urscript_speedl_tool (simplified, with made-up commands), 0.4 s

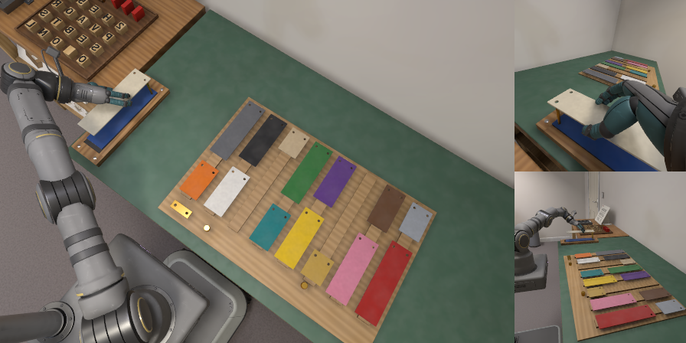R -342 756 492, 35 79 50, 89 -11 -45, 48, tips 13 9 104, 18 64 105, 3 74 105. Base. Camera 1702, 4 94 34, 100 -4 0

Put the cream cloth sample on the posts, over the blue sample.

speedl(in_tool([-0.008, -0.001, 0.014, 0.00, 0.00, 0.00]), a=5)
rq_move(150)
set_thumb([0.000, 0.000, 0.000])
set_index([0.000, 0.000, 0.000])
set_middle([0.000, 0.000, 0.000])
set_base([0.000, 0.000, 0.000])
